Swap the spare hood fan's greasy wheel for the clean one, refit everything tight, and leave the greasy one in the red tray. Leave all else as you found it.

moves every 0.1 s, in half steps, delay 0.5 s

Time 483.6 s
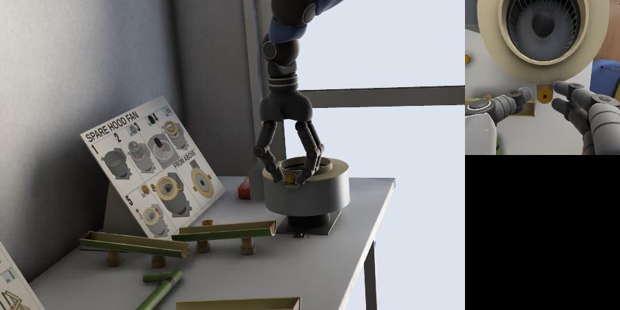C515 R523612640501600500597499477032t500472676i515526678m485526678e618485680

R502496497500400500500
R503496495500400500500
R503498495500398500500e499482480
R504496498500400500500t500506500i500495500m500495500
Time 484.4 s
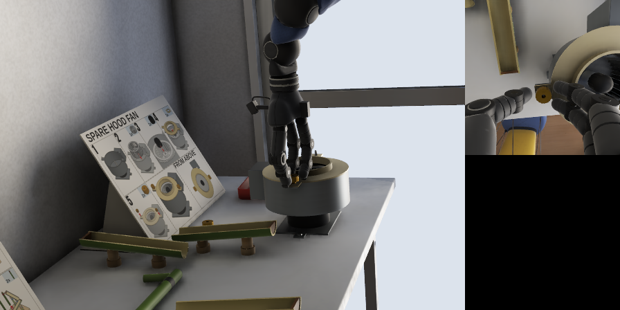C515 R524612639500600500530500595032t500472676i515526678m485526678e618474671

Rt500507498i500496499m500495499
R501496498500500500500t500513495i500492497m500491497
R501496498t500519492i500487495m500487495
R501496498500504500500t500517493i500489496m500489496
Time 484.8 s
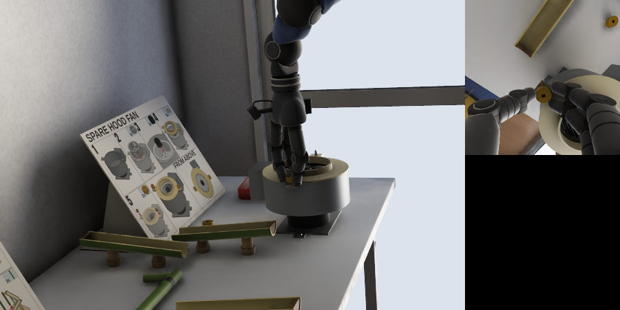C515 R524612639500600500461500592020t500479677i515522678m485520678e618470666

R500498497500532500500t500517493i500489496e500544544
R497498498500570500500t500515494i500490496e500596590
R497498500500592500500m500491497e499600588
R497498500500600500500t500513495i500491497
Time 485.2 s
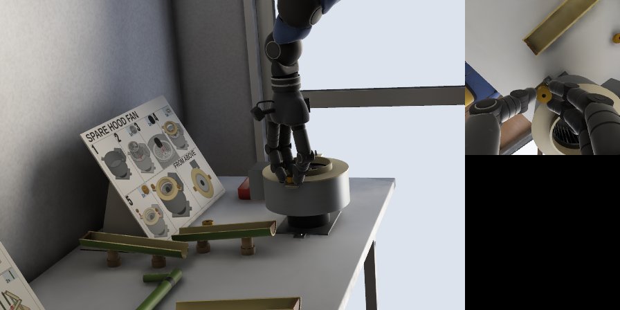C515 R524612639500600500455500589014t500481676i515518677m485517677e618470666

R497496498503602500500i500493498m500493498
R497496498503600500500t500513495
R497498500500600500500e497524515
R499498502500600500500t500511496i500493498m500493498
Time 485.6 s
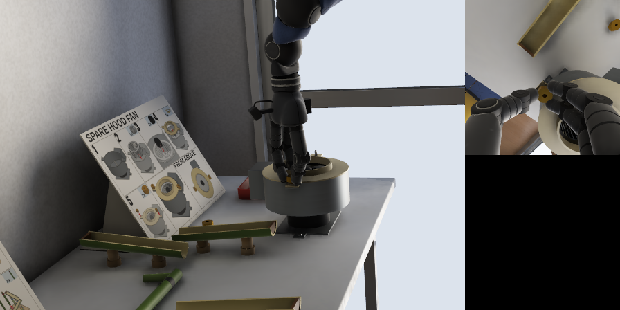C515 R524612639500600500487500599012t500482676i515517677m485516677e618483679

R499498502502602501500t500510496i500494498m500494498
R499498502502600501500i500495498m500495498e498526516
R502498501500594500500t500509497
R502498501500590500500t500508497i500496498m500495498e499508504
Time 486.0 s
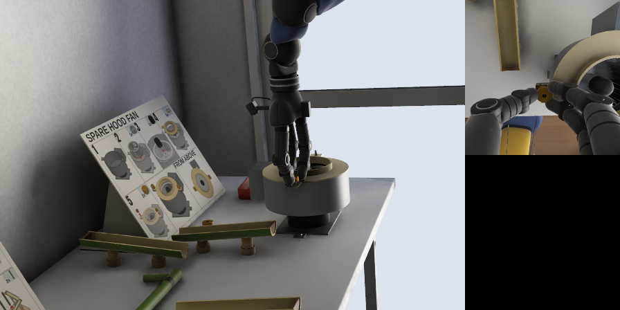C515 R524612639500600500557500582012t500482676i515517678m485516677e618489683

R502498501500592500500
R502498501503596500500i500495498e497512508
R502498501501600498500t500509496i500494498m500494498
R503496500500600500500t500510496i500493498m500493498e499520512
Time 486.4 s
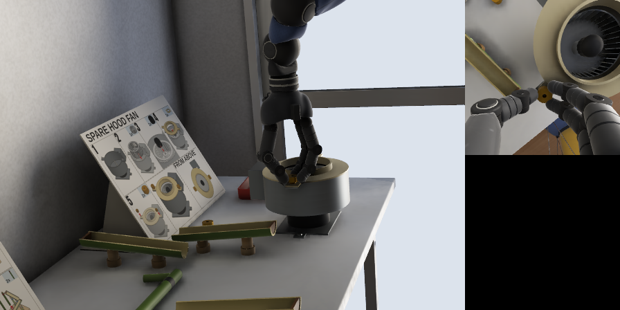C515 R523612640500600500597500523013t500482676i515517678m485517678e618494686

R504498501502598501500
R506498499503596500500t500511496m500492497
R504498498500596500500e497520510
R504498498500596500500t500510496
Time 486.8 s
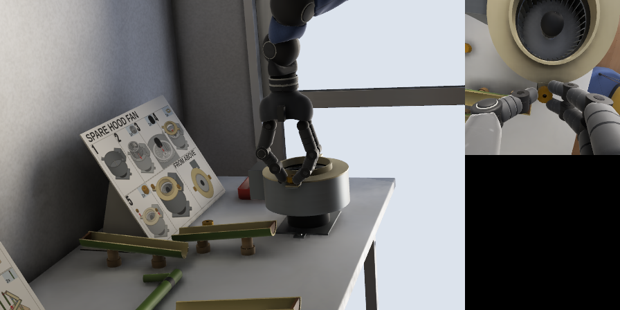C515 R523612640500600500589500454013t500482676i515518677m485517677e617496687

R505496496500596500500
R503498495500594500500e499520509
R503498495501594498500
R503496495501594498500m500493498
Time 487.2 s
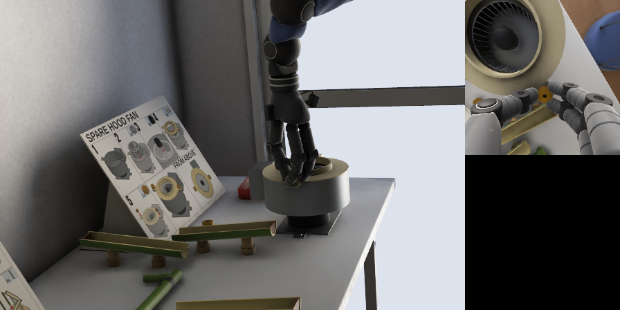C515 R524612641500600500535500406012t500482676i515518677m485517677e618500690

R503498495500594500500e499518509
R503496495502594501500
R502496494502590501500e497514505
R501498496500574500500e500496497
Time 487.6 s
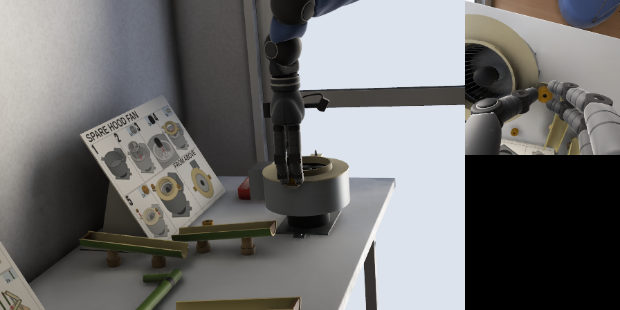C515 R524612641500600500465500406012t500482676i515518678m485517677e618504692

R501496496500540500500e501480491
R500496497500516500500t500505498i500497499m500496499e501480491
R500496497500506500500t500501500i500499500m500499500e501484491
R500496497500488500500t500499500i500501500m500501500e503472485
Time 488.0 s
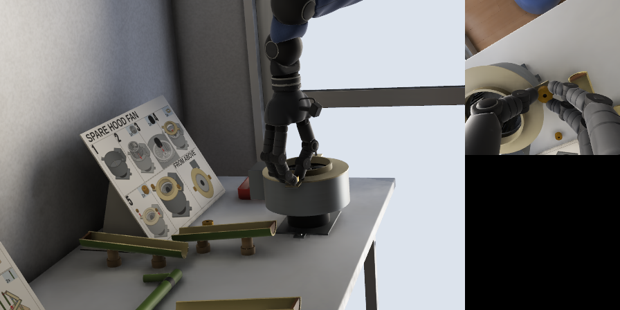C515 R525612640500600500413500451012t500482676i515517678m485517677e617506693

R501496498500452500500t500498500i500503500m500503500e504468483
R500498500500424500500t500497500i500504500m500505500
R500498500500412500500t500493500i500508500m500508500e501486491
R500498500500406500500t500492500m500509500
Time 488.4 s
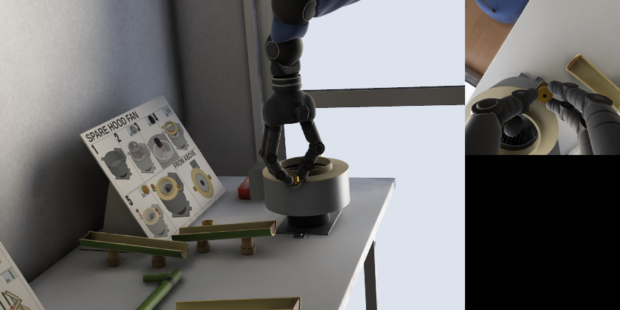C515 R525612640500600500403500476013t500481676i515517678m485517677e618502691

R498496499500406500500t500494500m500506500
R498496499500408500500t500498500i500502500m500502500
R500496497500410500500
R500498497500410500500
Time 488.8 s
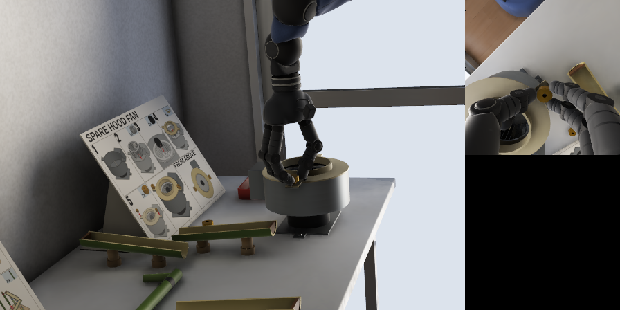C515 R524612640500600500420500441020t500478677i515521678m485520678e618496688

R500498497500408500500
R498498496500404500500e498484489
R498496496500404500500
R498496496500404500500e498480486
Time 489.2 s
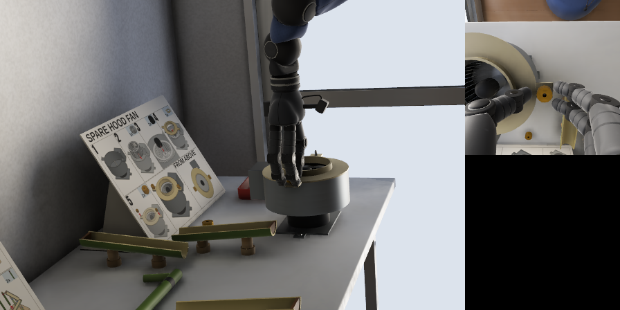C515 R524612641500600500476500403032t500472677i515527678m485527678e618493686

R498496496500404500500
R500496497500402500500e499482487
R501496496500402500500
R502498494500400500500e499480484
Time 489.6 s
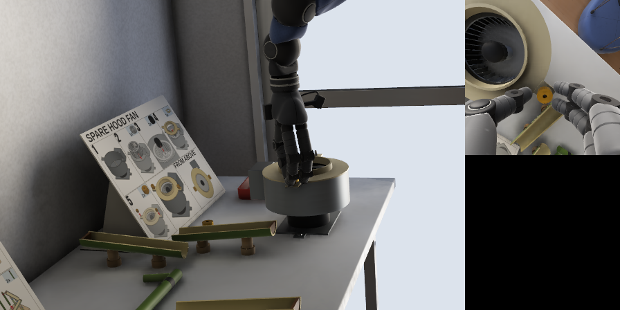C515 R524613641500600500544500410032t500472677i515527678m485526678e618490683

R500498493500398500500
R501496496500402500500e500480483
R501496496499402502500
R502496497499400502500e503478482
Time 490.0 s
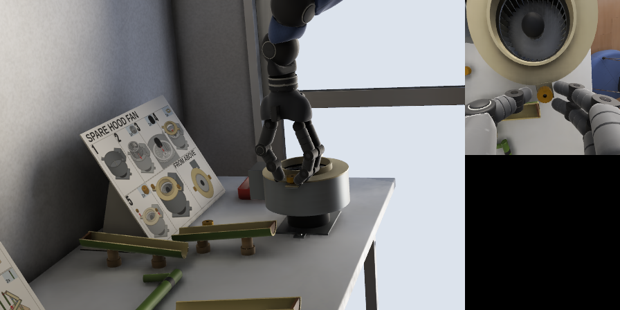C515 R523612640501600500593499462032t500472677i515527678m485526678e618485680

R502496497500400500500
R503496495500400500500
R503498495500400500500e499480480
R504496498500400500500
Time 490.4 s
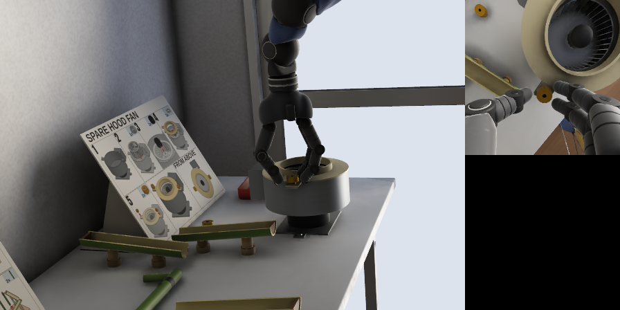C515 R523612640501600500593499536032t500472677i515527678m485526678e618480676

R504496498500400500500t500505500i500493500m500494500
R502496497500400500500i500490500m500490500e499478477
R502498497500408500500t500505500i500495500m500495501
R502498497500442500500t500505500i500495500m500496500
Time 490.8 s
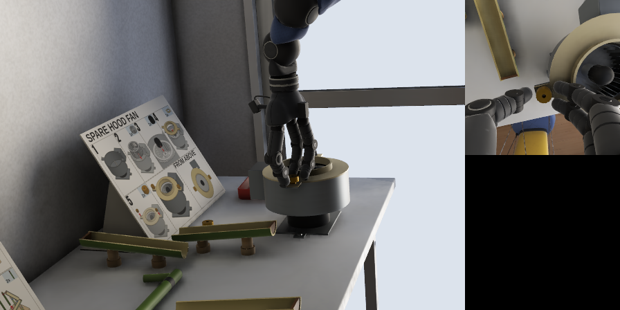C515 R524612639500600500545500590032t500472677i515527678m485526678e618475671

R501496498500478500500t500502500i500499500m500501500
Rt500505499i500496499m500496499
Rt500510496i500492497m500492497
R502498497500508500500
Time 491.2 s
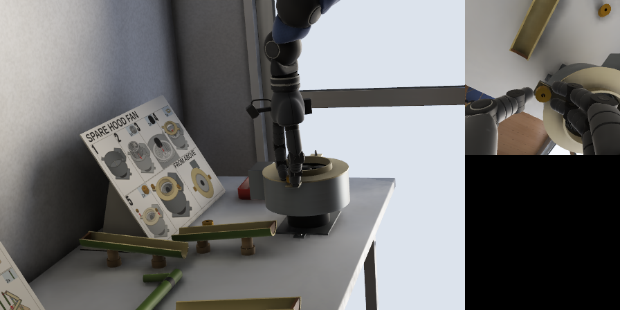C515 R524612639500600500472500596022t500476677i515520678m485520678e618469665

R501498496500542500500t500508496i500494498m500495498e500556559
R500498497500578500500t500509496i500493497m500495498e502580580
R497498500500598500500t500509496i500491497m500492497
R498496496500602500500t500513495i500490497m500490497
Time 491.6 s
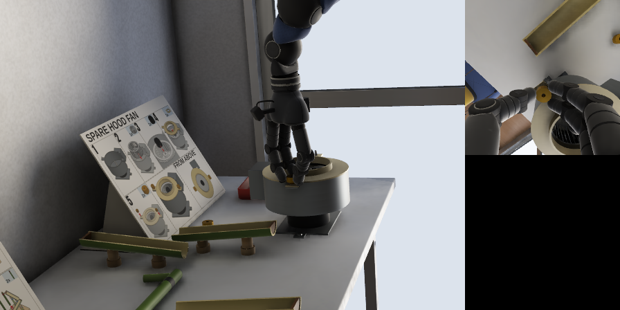C515 R524612639500600500455500589017t500479677i515518678m485518678e618469665

R498498496502600501500t500519492i500488495m500488496
R498498499502598501500t500519492i500487494m500487495e494526518
R498498499500600500500i500486494m500486495
R498498499500600500500t500517493i500487495m500487495
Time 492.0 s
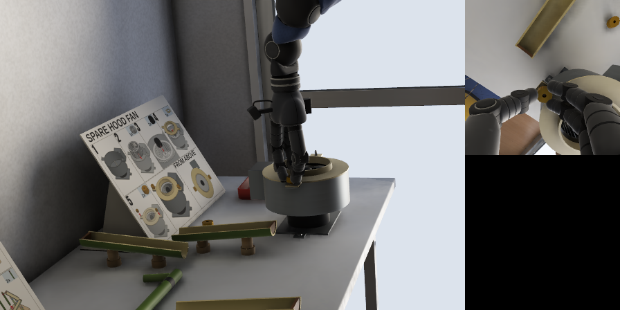C515 R524612639500600499492501600013t500480675i515516677m485516677e618480675

R500496500500600500500e496526517
R500498500500598500500t500516494i500488496m500488496
R500498500500600500500t500515494e497524515
R500498500500600500500
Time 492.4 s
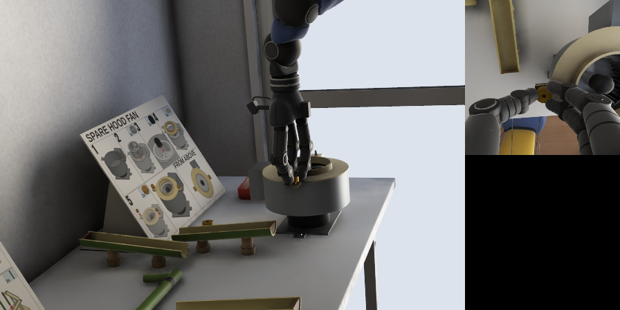C515 R524612639500600500562500578011t500482675i515515677m485516677e618485680

R500498500503600500500t500514495i500488496m500489496
R502498501503598500500t500512495i500490496m500490496e497524515
R503498500500594500500e499518512
R503498500500590500500t500510496i500490496m500491497e502506504
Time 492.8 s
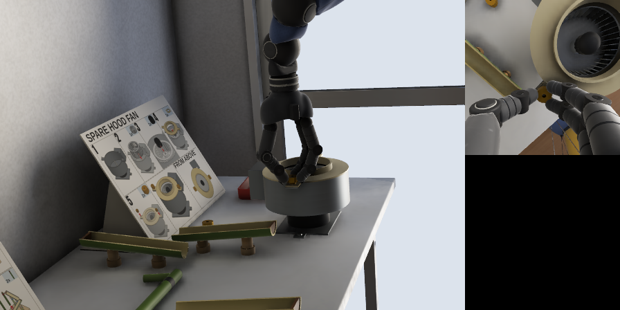C515 R523612640500600499599500516011t500482675i515516677m485516677e618490684

R503498500500590500500i500491496
R503498500502594501500t500509496e499516509
R503498500500598500500i500491497
R502498497500598500500e497520510
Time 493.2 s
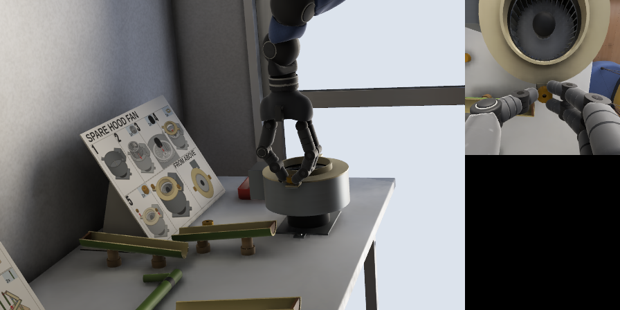C515 R523612640500600500584500445012t500482676i515516678m485517677e618494686

R503498500500594500500
R502498497503594500500t500511496i500490496m500490497
R502498497501594498500e496518509
R502498497500596500500
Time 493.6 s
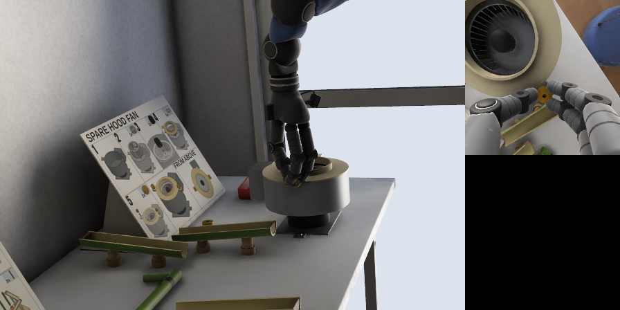C515 R524612641500600500529500404012t500482676i515516677m485517677e618497688

R502498497500596500500e499518509
R502498497500596500500
R501498496503594500500t500510496
R502498497503596500500e495516507
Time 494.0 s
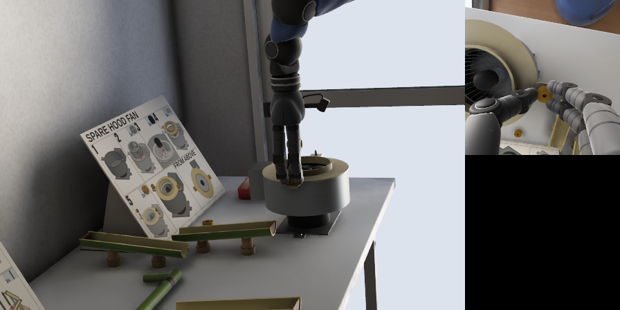C515 R524612640500600500460500409012t500482676i515516677m485516677e618500690

R501498496500596500500t500509497i500491497m500492497
R501498496500594500500e499518509
R501498496500580500500
R501498496500544500500
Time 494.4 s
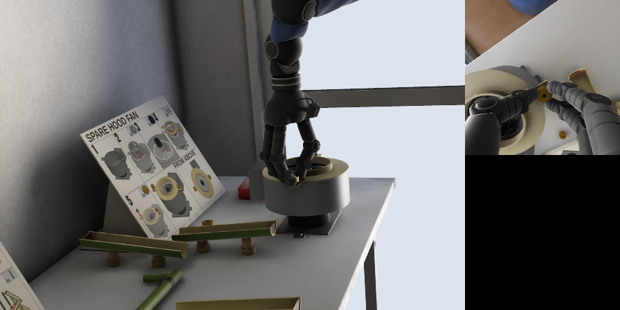C515 R525612640500600499409500458012t500482676i515516677m485516677e618504692

R502498497500512500500t500508497i500494498m500494498
hold
hold
R501498498500498500500t500505498i500496498m500496498e501490496
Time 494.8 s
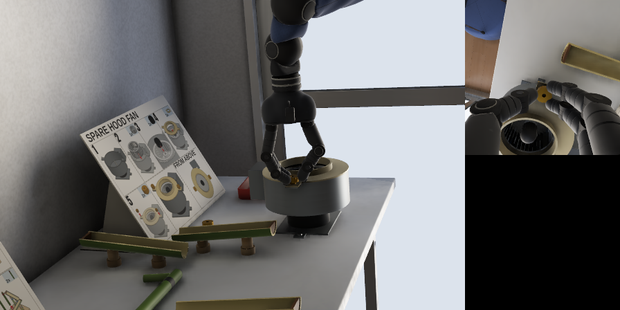C515 R525612640500600500403500526012t500481676i515516677m485516677e617507693

R501496498500496500500t500501500i500499500m500499500e501480491
R502496497500494500500t500499500i500501500m500501500e501480491
R501492498502494501500e505476489
R501472498502494504500t500498500i500501500m500502500e517452480
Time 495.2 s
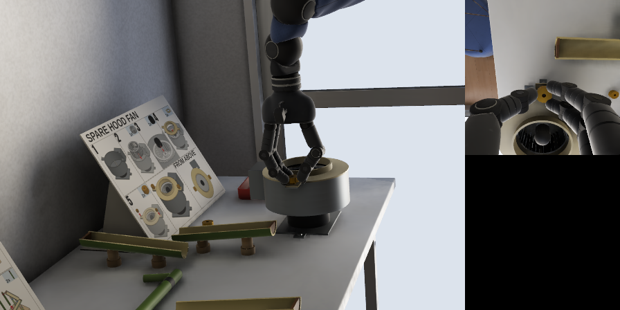C515 R525612640500600500407500537012t500481676i515516677m485516677e617507693

R498448499505492511500t500497500i500502500m500503500e531442480
R485438507516476526500t500491500i500511500m500510500e548454495
R469444520525458540500i500510500e559476510
R455464529533446543500e553504523
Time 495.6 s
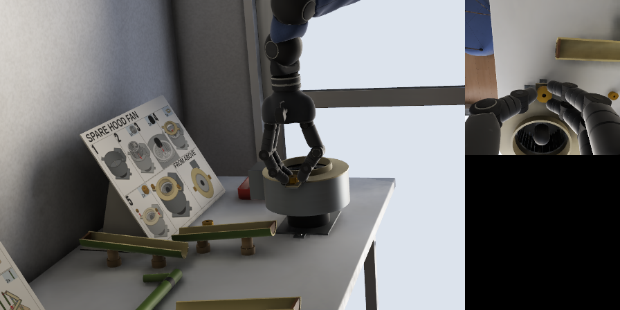C515 R525612640500600500406500534015t500480676i515517678m485518678e618502691

R443480536540438541500m500504500e536524528
R436498538547432531500e520526524
R436506538553428523500i500501500e509526519
R439516538554428511500e498528516
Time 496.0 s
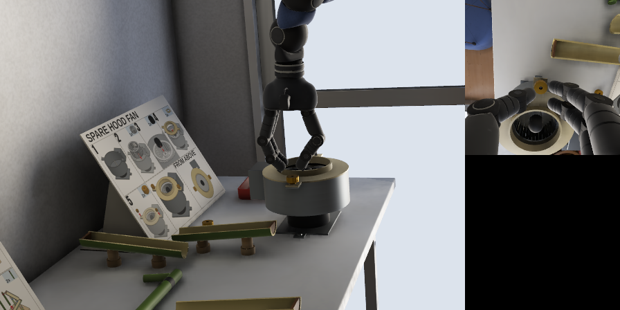C515 R522603641487599507403485520026t500474676i515523678m485523678e627491689

R443522536552432503500e491528513
R445530537551432494500e483526510
R446534535548432485500e476520503
R448538532546432476500e466516496
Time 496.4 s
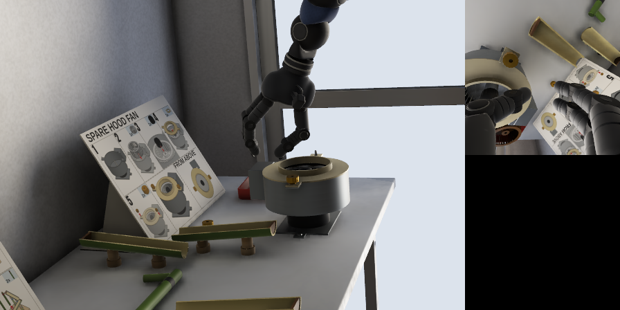C515 R509599650456587521413464467035t500470676i515528678m485528678e631495692

R449542530539430469500e455512488
R451546531534430463500e445506481
R455552529526432457500e429506469
R456556528517432451500e412510458
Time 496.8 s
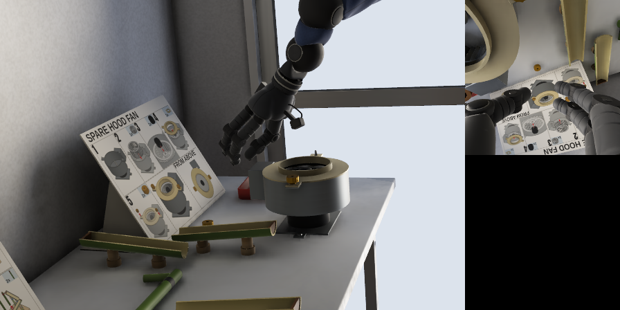C515 R496605658445579525443486419036t500470676i515528678m485529678e627498693

R458556524507434446500e397522452
R462560522498440444500e380540444
R467560518491450450500e377568449
R472554515488460455500e380594454
